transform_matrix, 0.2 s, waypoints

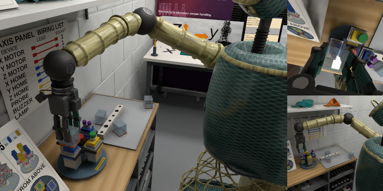R 646 391 190, 1 1 -100, -6 -100 -2, 42. Camera 276 907 653, 20 -86 -48, -97 -24 3
matrix: 0.998 -0.055 0.011 0.646 -0.056 -0.998 0.014 0.391 0.010 -0.015 -1.000 0.190; gripper: 0.042

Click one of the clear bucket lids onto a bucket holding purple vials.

matrix: 0.998 -0.055 0.030 0.644 -0.057 -0.998 0.040 0.389 0.028 -0.041 -0.999 0.172; gripper: 0.034
